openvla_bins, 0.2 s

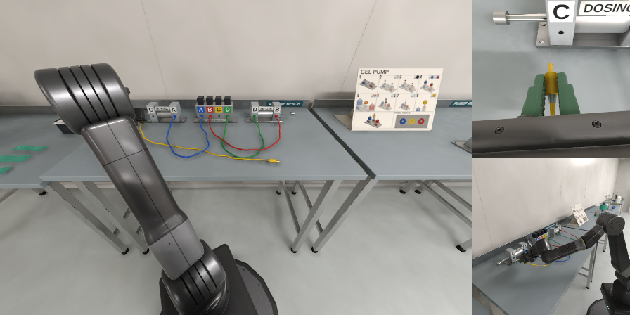R -467 -184 785, -9 1 100, 99 -8 9, 14. Base. Camera 416, 0 -77 -63

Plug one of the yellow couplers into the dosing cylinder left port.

133 131 139 129 138 138 1 128 128 128
